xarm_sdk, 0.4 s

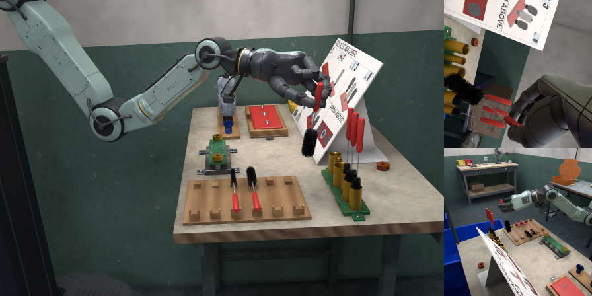R 807 -215 1081, 53 -77 -36, 84 53 12, 9, tips 19 42 148, 30 69 150, 8 69 150, -14 52 67. Base. Camera 713 -1136 1349, -11 92 -38, 99 10 -5
arm.set_servo_cartesian([806.6, -215.1, 1081.0, 161.1, 67.9, 104.4])
arm.set_gripper_position(63)
arm.move_thumb(19.3, 41.6, 148.2)
arm.move_index(30.5, 69.3, 149.9)
arm.move_middle(7.7, 69.3, 149.5)
arm.move_ring(-13.8, 51.8, 67.1)
base.move(0.0, 0.0, 0.0)

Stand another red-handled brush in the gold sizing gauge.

arm.set_servo_cartesian([857.5, -177.9, 1081.2, 159.8, 84.8, 106.3])
arm.set_gripper_position(0)
arm.move_thumb(20.2, 50.9, 145.4)
arm.move_index(29.5, 64.2, 147.9)
arm.move_middle(7.6, 64.9, 147.7)
arm.move_ring(-13.8, 51.1, 67.6)
base.move(0.2, 0.0, 0.0)
